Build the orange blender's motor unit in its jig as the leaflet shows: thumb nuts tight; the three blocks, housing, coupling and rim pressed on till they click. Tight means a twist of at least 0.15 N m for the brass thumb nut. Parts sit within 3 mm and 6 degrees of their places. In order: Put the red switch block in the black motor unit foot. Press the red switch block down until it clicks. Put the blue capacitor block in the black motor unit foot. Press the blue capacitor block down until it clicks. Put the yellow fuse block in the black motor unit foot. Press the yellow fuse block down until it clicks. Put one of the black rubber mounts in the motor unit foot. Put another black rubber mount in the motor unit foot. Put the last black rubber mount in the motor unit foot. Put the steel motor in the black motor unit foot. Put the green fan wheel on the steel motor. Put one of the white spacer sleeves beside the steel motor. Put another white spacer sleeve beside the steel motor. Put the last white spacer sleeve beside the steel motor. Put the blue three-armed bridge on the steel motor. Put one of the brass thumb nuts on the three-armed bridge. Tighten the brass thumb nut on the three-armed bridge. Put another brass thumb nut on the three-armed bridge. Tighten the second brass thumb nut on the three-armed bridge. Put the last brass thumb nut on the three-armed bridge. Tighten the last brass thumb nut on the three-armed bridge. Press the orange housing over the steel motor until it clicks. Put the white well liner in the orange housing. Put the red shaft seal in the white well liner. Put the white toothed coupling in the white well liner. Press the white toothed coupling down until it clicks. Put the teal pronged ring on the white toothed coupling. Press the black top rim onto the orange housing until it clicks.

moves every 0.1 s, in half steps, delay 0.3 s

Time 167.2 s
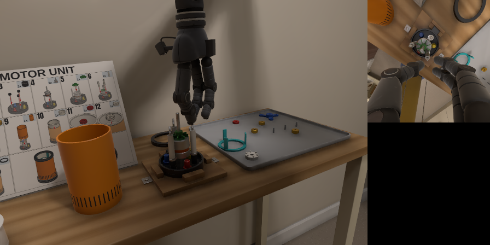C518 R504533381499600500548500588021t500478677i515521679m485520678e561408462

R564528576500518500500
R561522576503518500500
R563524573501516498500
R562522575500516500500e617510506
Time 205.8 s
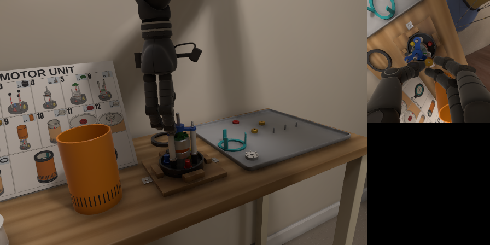C518 R487539375500600500490500401007t500481676i515520678m485501673e544410455

R506496492500406500500t500502499e497478498
R505498494500406500500e497480498
R505498494500408500500e498482499
R505498494498414499500t500502499
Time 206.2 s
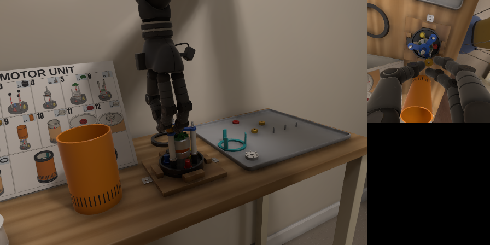C518 R487539374500600500562500422009t500480675i515520678m485502673e542406453

R505498496498432499500t500496502m500509505
R504498498500462500500t500507498i500491497m500501501
R501498498502492501500t500519492i500482493m500490496
R500498497500514500500t500526488i500478491m500481491
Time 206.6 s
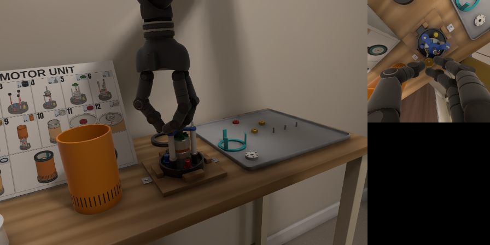C518 R488539373500600500597500478008t500481674i515520678m485502674e540402452

R498496496500538500500t500523489m500486493
R497496498500568500500t500522489i500477490m500491495e508510506
R496498499500588500500t500518492i500480492m500495498
R496498499503594500500t500515494i500482494m500497500
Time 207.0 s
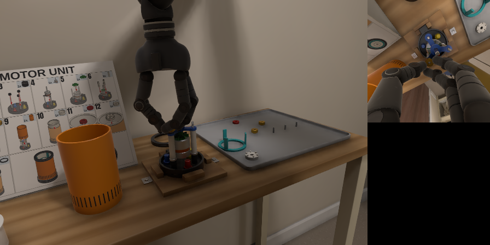C518 R488539373500600500598500479000t500484674i515517677m485496672e540402452

R497498500503596500500t500513495i500484494m500499500
R497498500500596500500t500512495i500485495m500499500e513520507
R497498500500596500500t500509497i500488496m500502501
R500498500502592501500t500506498i500490497m500504502
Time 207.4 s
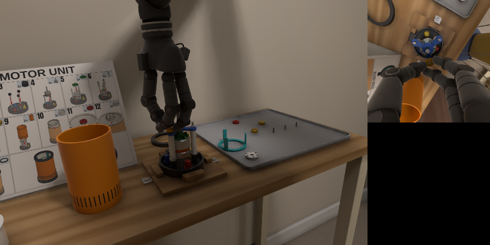C518 R487539374500600500565500424000t500484675i515518678m485496673e541405453

R500498500502584501500t500505498i500492497
R498498499500560500500t500503499i500497499m500501500
R500500497500530500500t500501499i500501500m500498499
R501498496500502500500t500500499i500502500m500499499e500498500
